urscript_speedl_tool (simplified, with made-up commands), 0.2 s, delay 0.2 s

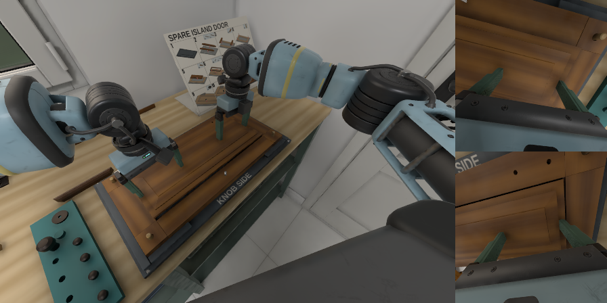R 17 379 435, -7 99 -10, 71 12 70, 110. L -174 374 244, 7 100 2, -70 7 -71, 110. Base. Head -17 49. Camera 440, 0 75 66, 100 0 0

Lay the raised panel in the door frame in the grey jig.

right: speedl(in_tool([0.004, 0.004, 0.024, 0.00, 0.00, 0.00]), a=5)
right: rq_move(1)
left: speedl(in_tool([0.001, 0.002, 0.028, 0.00, 0.00, 0.00]), a=5)
left: rq_move(0)
set_base([0.000, 0.000, 0.00])
set_head([0.00, 0.00])
